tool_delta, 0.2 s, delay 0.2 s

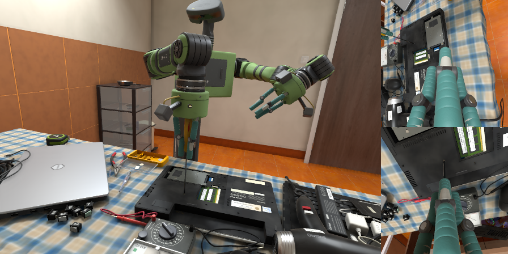R 3 195 474, 0 100 1, 100 0 0, 13. L 219 123 662, -78 62 -8, 4 17 98, 24. Camera 340, 2 27 96, 100 -6 0

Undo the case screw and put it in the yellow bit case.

R502501498500499618487 L501501500500500500500
